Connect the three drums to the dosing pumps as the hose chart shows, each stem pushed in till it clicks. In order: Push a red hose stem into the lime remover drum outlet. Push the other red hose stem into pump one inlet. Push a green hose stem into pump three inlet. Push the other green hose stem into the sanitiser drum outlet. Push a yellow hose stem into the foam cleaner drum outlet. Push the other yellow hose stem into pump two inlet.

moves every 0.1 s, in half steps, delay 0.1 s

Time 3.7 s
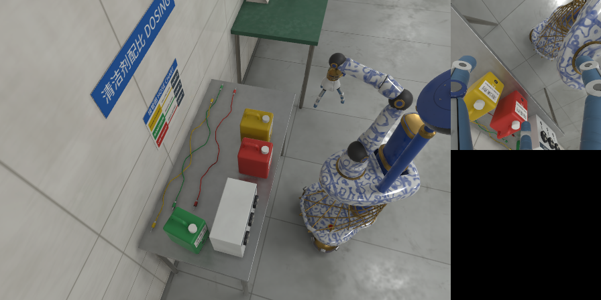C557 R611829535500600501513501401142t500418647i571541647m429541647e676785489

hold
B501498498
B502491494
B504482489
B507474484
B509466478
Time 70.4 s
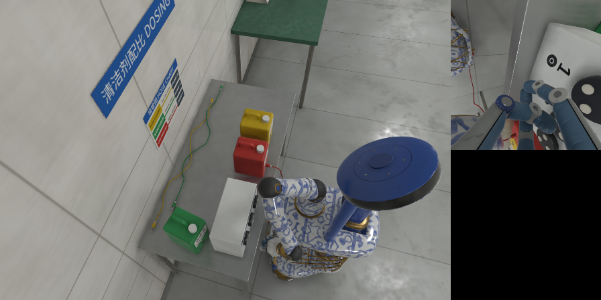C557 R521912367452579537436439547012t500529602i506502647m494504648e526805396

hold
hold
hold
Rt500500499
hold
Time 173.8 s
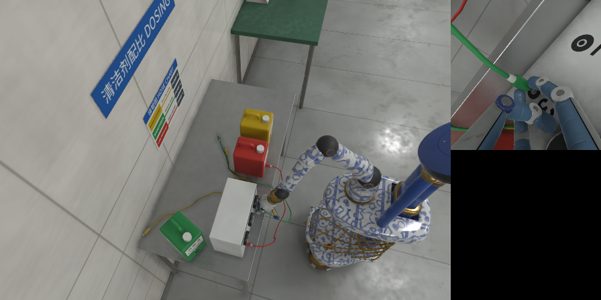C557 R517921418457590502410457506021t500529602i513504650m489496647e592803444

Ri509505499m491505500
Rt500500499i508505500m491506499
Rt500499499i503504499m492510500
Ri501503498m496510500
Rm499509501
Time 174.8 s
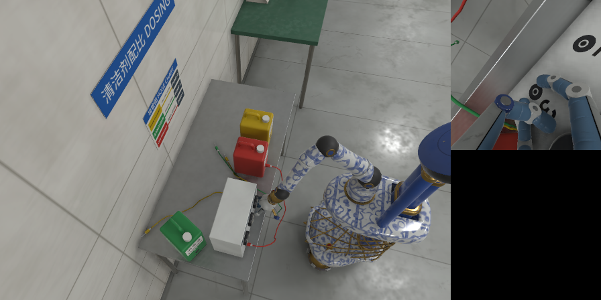C557 R518921418457590502410457507037t500528602i523513647m478510646e592804443

Rm496522502
Rm495522503
hold
hold
Rm498520501
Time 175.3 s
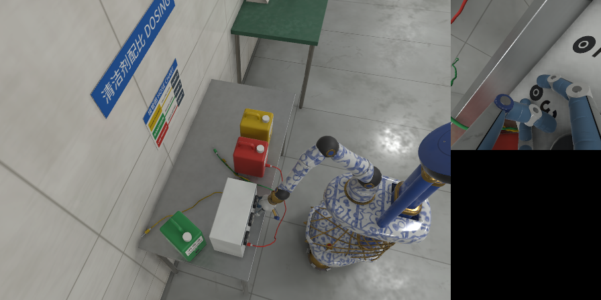C557 R518921418457590502410457507039t500529602i523513647m475513648e592803443

Rm500519500
Rm501517499
Rm502516497
Rm503516497
Rm501516497
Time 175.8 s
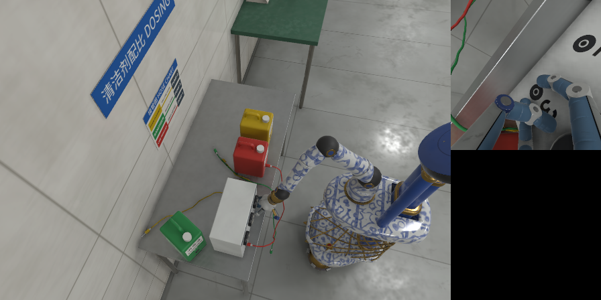C557 R518921418457590502410457507038t500529602i523513647m478512646e592803443

Rm499517500
Rm497518502
Rm497518503
Rm499516503
Rm500515503
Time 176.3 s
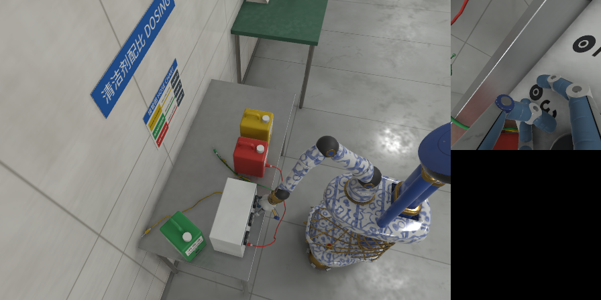C557 R518921418457590502410457507038t500529602i523513647m478512646e592803443

Rm500515503
Rm499515503
Rm498515502
Rm498515501
Rm497515500
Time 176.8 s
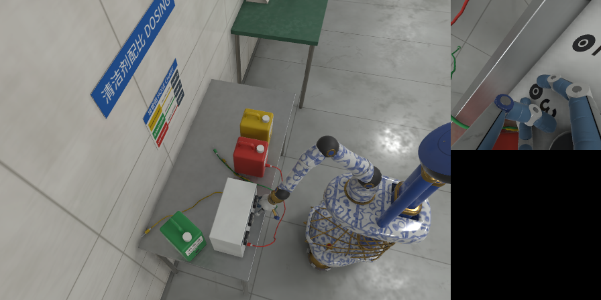C557 R518921418457590502410457507038t500529602i523513647m477512648e592803443

Rm497515498
Rm497515497
hold
Rm495515499
Rm494516502
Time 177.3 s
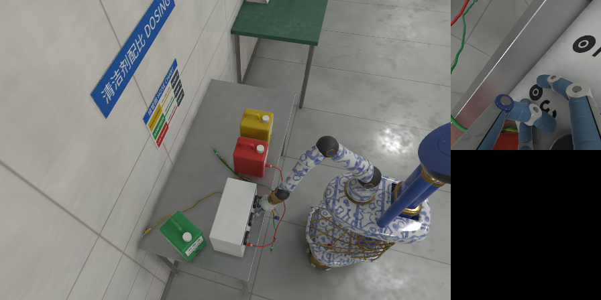C557 R518921418457590502410457507037t500529602i523513647m478512644e592803443

Rm495516504
Rm499514504
Rm502513503
Rm502513503
Rm501514503
